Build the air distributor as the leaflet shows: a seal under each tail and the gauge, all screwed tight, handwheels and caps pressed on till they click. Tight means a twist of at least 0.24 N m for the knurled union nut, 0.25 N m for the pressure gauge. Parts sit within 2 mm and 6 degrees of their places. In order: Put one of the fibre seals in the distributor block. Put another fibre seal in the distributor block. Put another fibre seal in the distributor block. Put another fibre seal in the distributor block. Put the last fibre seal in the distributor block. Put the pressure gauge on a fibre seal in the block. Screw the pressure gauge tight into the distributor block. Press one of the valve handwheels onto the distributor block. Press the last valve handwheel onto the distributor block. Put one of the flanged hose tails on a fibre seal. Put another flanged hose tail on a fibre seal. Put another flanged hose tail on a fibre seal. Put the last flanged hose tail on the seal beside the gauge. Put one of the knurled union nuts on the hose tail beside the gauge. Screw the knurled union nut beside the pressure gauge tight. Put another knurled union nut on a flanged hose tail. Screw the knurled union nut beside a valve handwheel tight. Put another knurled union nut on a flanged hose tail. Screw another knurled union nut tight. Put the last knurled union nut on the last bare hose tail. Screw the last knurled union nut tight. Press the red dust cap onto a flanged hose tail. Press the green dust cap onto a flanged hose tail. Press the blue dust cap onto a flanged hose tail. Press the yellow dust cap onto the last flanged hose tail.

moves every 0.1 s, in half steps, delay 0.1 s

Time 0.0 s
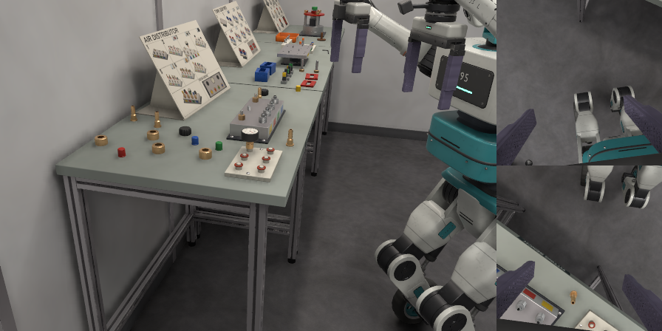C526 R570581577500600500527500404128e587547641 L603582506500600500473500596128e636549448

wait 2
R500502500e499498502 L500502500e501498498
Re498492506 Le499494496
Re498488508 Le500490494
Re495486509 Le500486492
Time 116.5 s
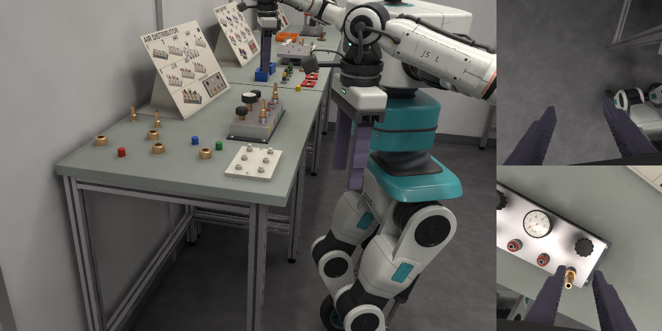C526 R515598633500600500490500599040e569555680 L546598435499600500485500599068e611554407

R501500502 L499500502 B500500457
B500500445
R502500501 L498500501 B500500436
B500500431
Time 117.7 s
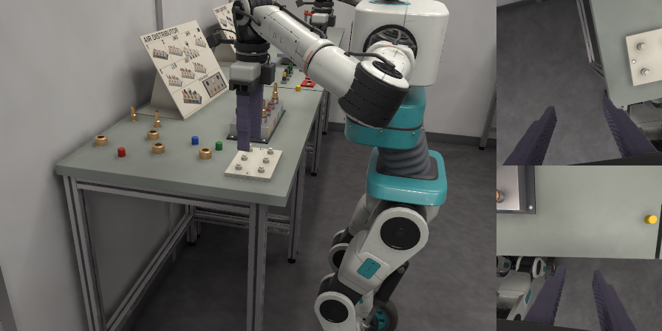C526 R566599664500600500536500593040e635555681 L502598475500600500532500595068e547554419

B518500501
R496502501 B527500500
B527500500
B516500500
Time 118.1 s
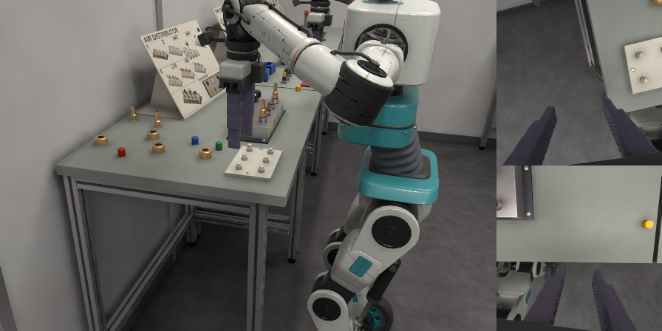C526 R560598666500600500537500593040e629555683 L495598477500600500532500595068e541554422

B504500496
L505498497 B498500486
B498500475
B499500465
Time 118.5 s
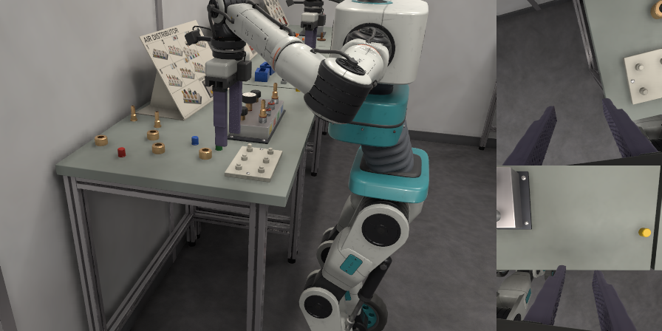C526 R559598668500600500539500592040e631555683 L490598481500600501535500594068e532554425

R499500502 L498500501 B500500455
L499500502 B500500446
R502500501 B500500439
B500500433
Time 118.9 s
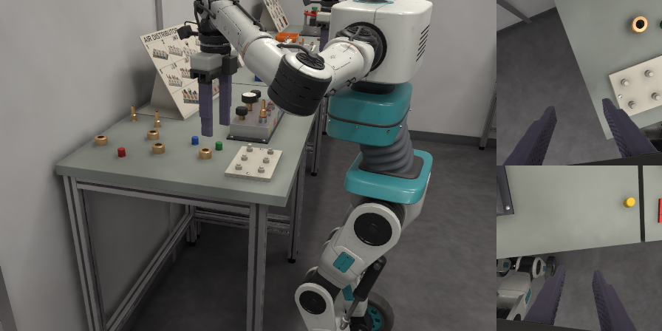C526 R574598672500600500550500587040e645555678 L482598495500600500546500589068e518554433

B501500427
B500500424
R502500501 L499500502 B500500423
R502500499 B500500423
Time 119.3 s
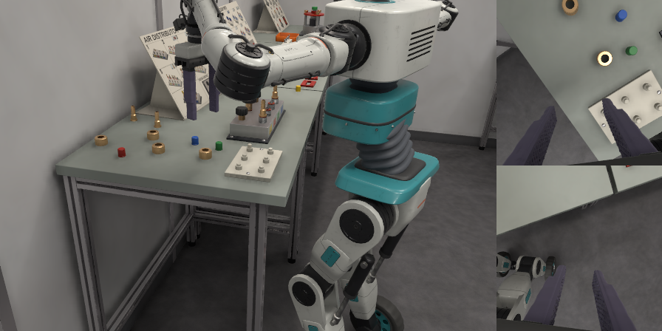C526 R602599674500600500568500573040e673555664 L473598521500600500564500576068e495554453

B500500425
B500500428
B500500433
B500500439
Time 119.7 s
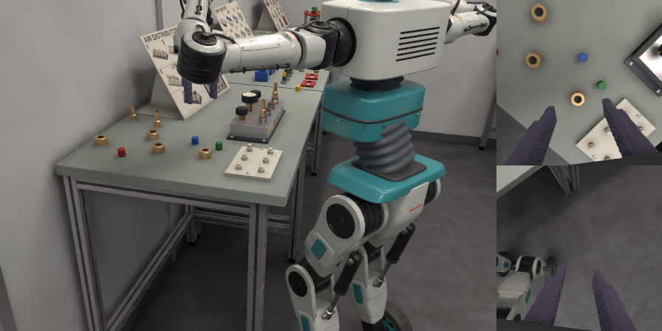C526 R631599668500600500583500556040e697555642 L470598550500600500580500560068e475554478

B500500446
L501500498 B500500455
R498500501 B500500465
B500500476
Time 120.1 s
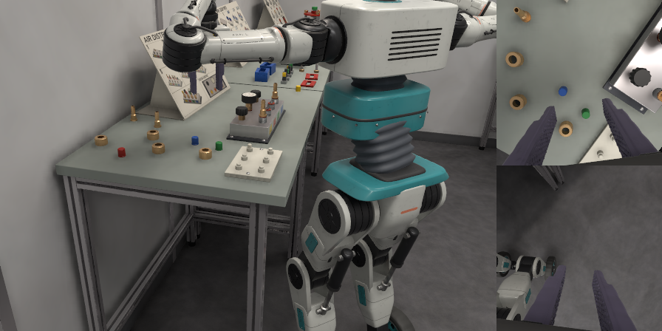C526 R650599661500600500591500541040e711555624 L472598571500600500589500545068e465554499

L498500499 B500500487
R498500499 L499500498
hold
hold
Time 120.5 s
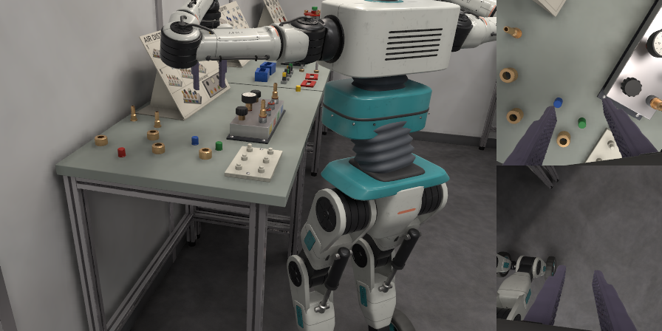C526 R655599658500600500593500537040e715555619 L473598576500600500591500541068e463554505

hold
hold
L483508508500500500464
L464516517
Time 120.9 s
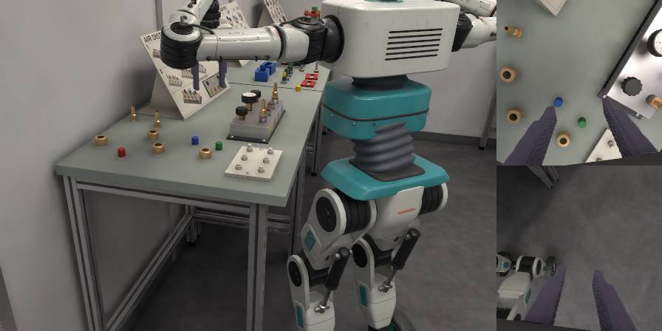C526 R655599658500600500593500537040e714555619 L472598576500600500591500541068e463554505

L444526530
L429532541500498500500
L420536543
L416538543499498502500
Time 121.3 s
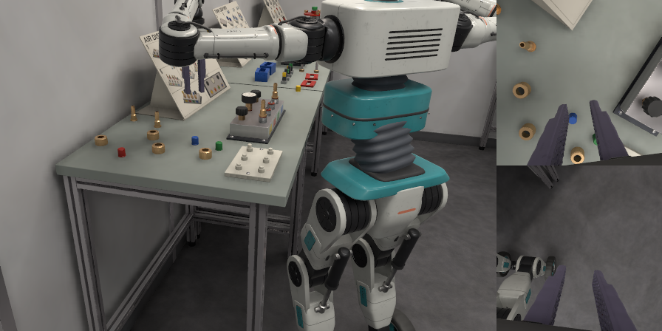C526 R655599658500600500593500537040e714555619 L459604583501600500591499542032e462554509

L415538545501498502500
L415538545501498502500
L418538544
L423536541501498502500
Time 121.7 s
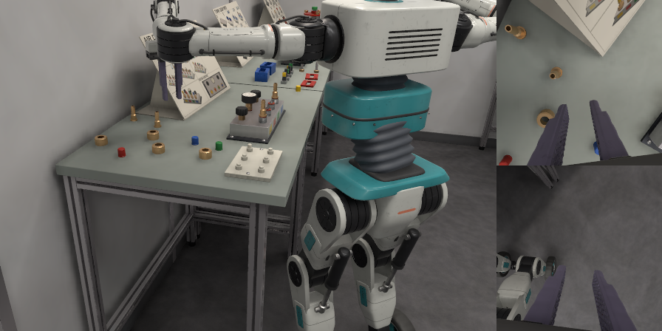C526 R655599658500600500593500537040e714555619 L440613592501600499590499543032e459555519

L440526531
L461516523
L480508511
hold
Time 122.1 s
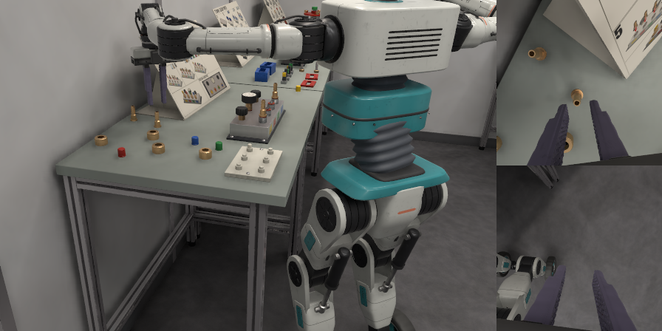C526 R655599658500600500593500537040e714555619 L429618598501600500590499544032e457556529

L498500499
hold
L499502502
L500510500
L501522498
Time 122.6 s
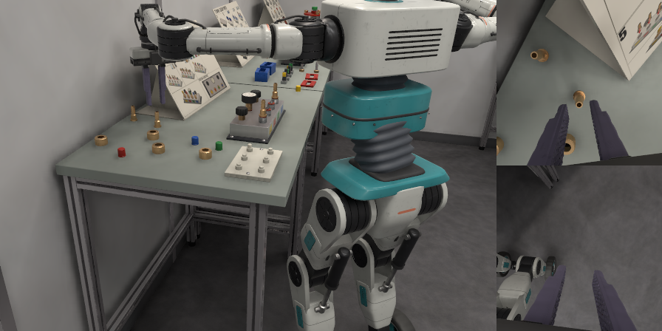C526 R655599658500600500593500537040e714555619 L429618598500600500590500544032e457556529

L501530498
L499534498
L498534499e499498496
L500534500
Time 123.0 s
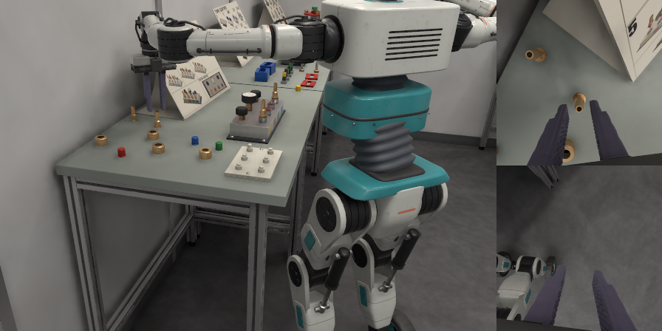C526 R655599658500600500593500537040e714555619 L429624598500600500590500544032e457558528

L500526500
L500522500
L500512500501500502500
hold
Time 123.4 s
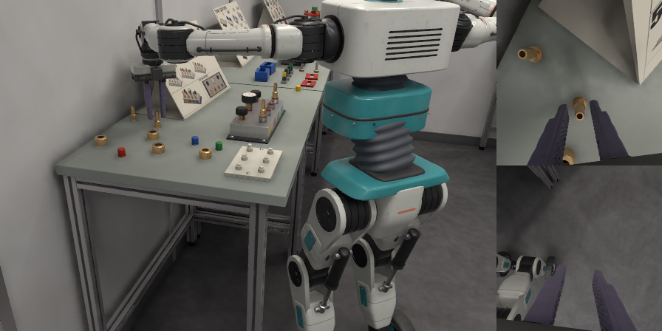C526 R655599658500600500593500537040e714555619 L428631598500600500590500544032e457558529

L500500500500500500500
L500500500500500500475
L500500500
hold
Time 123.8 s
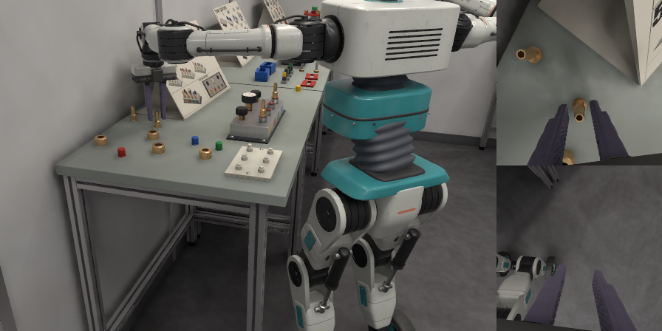C526 R655599658500600500593500537040e714555619 L429631598499600500590500544032e457558528

hold
hold
hold
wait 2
L502478501499500498500
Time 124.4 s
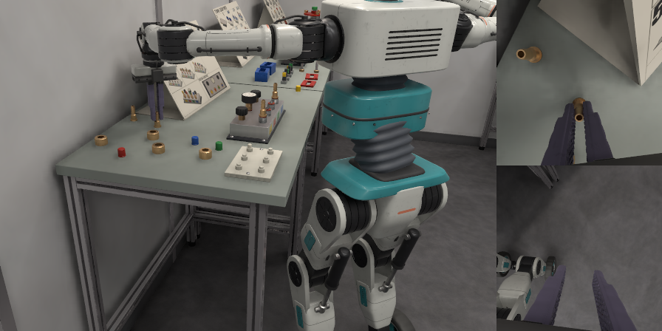C526 R655599658500600500593500537040e714555619 L429631598499600500590501544013e457558528

L506456500
L524434504
L545422508
L570426511
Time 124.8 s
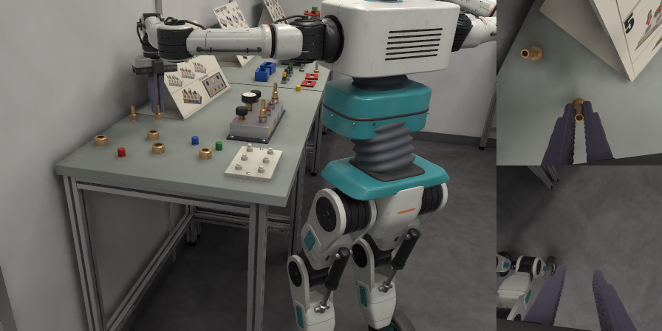C526 R655599658500600500593500537040e714555619 L431623598500600500590500544013e457556528

L588442513
L597458516
L601468517
L603478518
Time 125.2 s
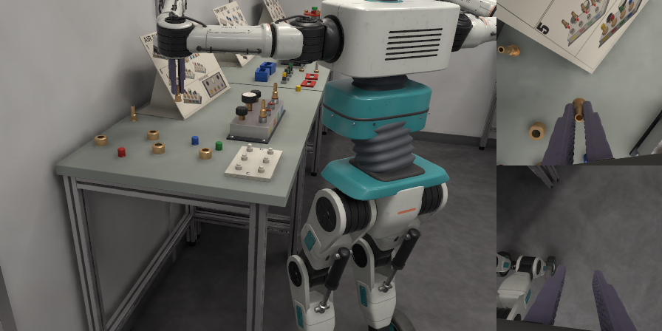C526 R655599658500600500593500537040e714555619 L449609601499600500590501544013e457554528

L607482517e500490525
L607484517e499488533
L607484519e501490544
L607484519e501488548
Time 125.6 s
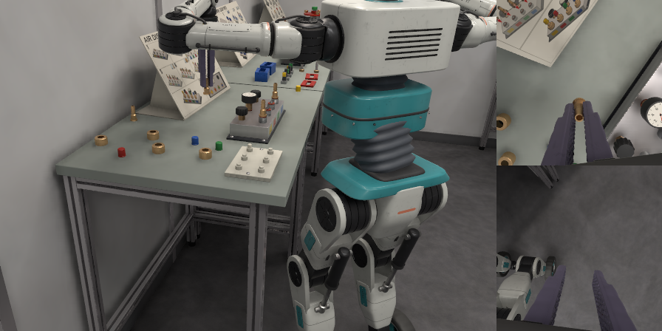C526 R655598658500600500593500537040e714555619 L471605605499600500590501544013e457552533

L605484516
L605484516
L607488519
L607494519
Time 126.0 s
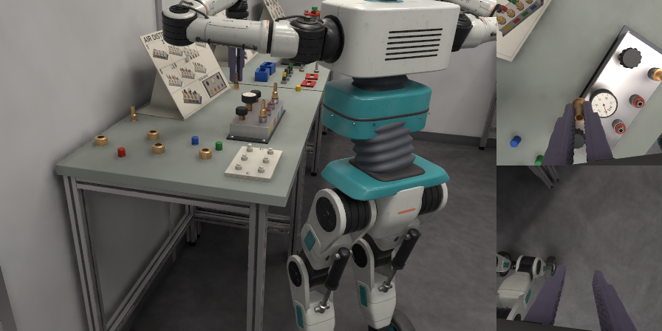C526 R655599658500600500593500537040e714555619 L494601610499600500590501544013e458549546

L604504516
L588520513e521496562
L566534510e518500546
L536534506
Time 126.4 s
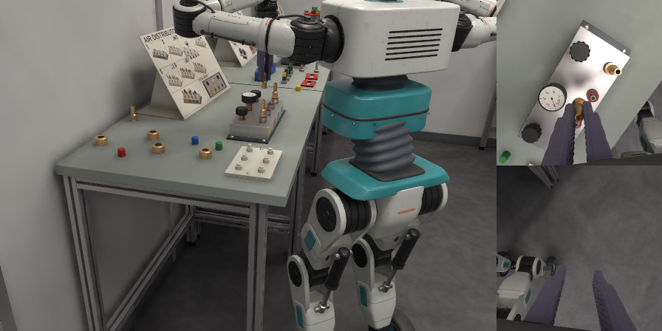C526 R655599658500600500593500537040e714555619 L516602614500600499590501544013e463548563

L512526501
L502514501
hold
hold
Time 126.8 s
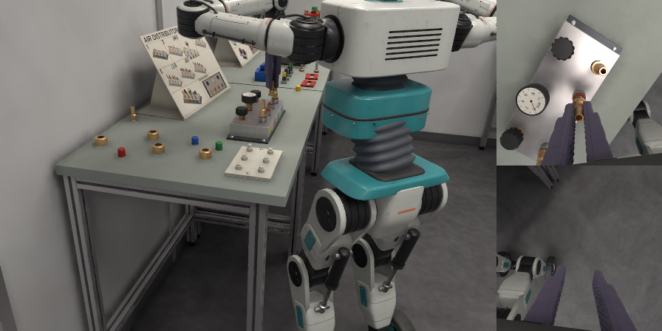C526 R655599658500600500593500537040e714555619 L521608614500600500590500544013e464549566

hold
L498510499
L498522499
L500524500
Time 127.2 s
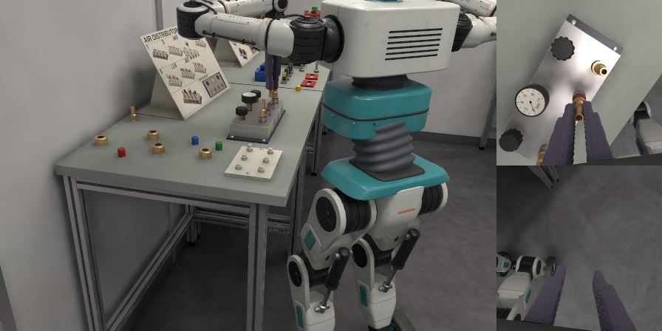C526 R655599658500600500593500537040e714555619 L521609614500600500590500544013e464550566

L500520500
L500516500
L500514500
L500508500
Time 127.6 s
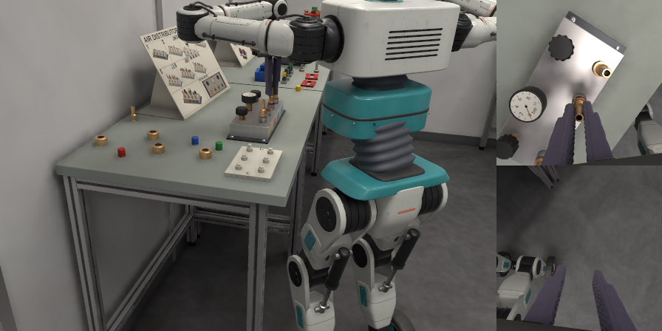C526 R655599658500600500593500537040e714555619 L521614614500600500590500544013e463552566

hold
hold
L500500500500500500515
hold
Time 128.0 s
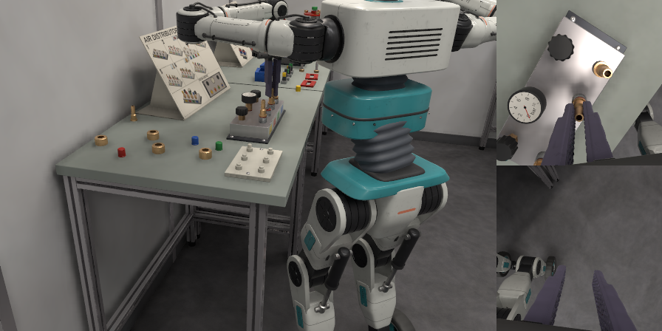C526 R655599658500600500593500537040e714555619 L521614614500600500590500544013e463552566

hold
hold
hold
hold
L499488502
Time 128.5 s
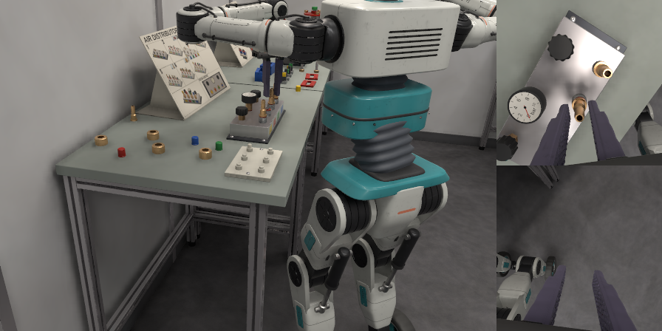C526 R655599658500600500593500537040e714555619 L521614614500600500590500544028e463552566

L499470502
L492448498502500501504
L476430496504500501500
L450434493507498504500
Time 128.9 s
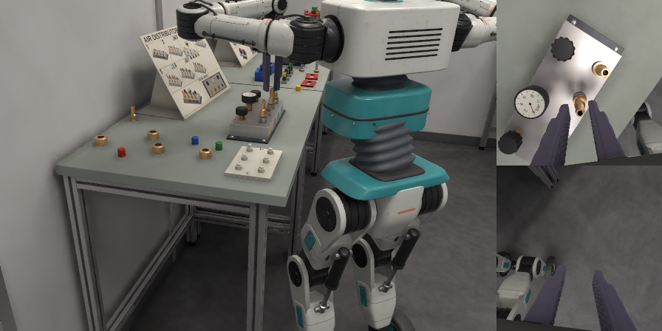C526 R655599658500600500593500537040e714555619 L520608614500600500590500544028e463550566

L420458489509498505500
L401480483509500505500
L393494483511500507500
L392504485511498507500
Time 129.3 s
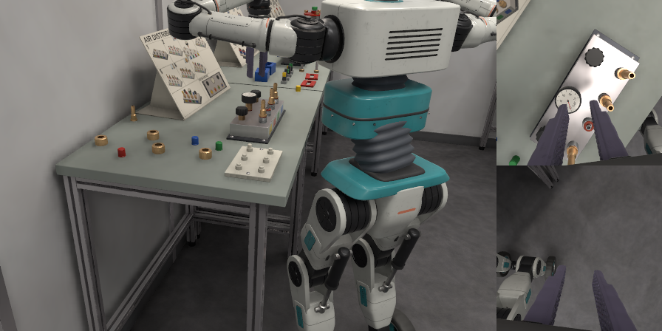C526 R655599658500600500593500537040e714555619 L504598612498600507590499544032e459548551

L394508486511498505500
L394510486511498507500
L394508488511498507500
L393508490511498507500
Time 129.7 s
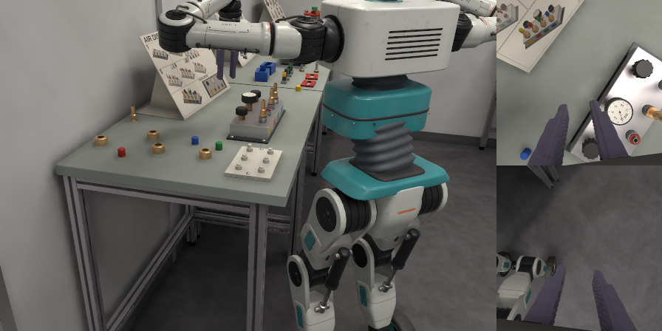C526 R655599658500600500593500537040e714555619 L481599608493599515589499545032e457552531

L390508493511498507500
L391508495512498508500
L391508497514498508500
L392508500512498508500
